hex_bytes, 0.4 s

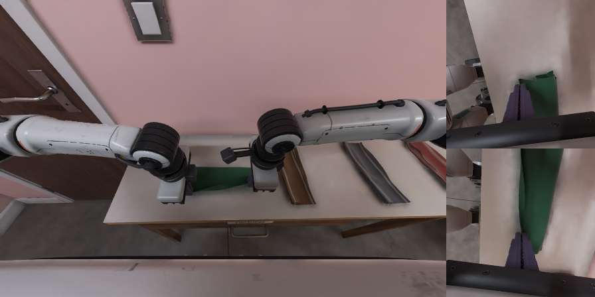R 91 440 206, -1 99 10, 1 -10 99, 2. L -109 448 181, 0 99 10, 1 -10 99, 2. Base. Head 0 52. Camera 1278, 0 79 61, 100 0 0

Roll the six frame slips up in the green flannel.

80B83485F800800800F8E80384187E800800800F96800800800800800
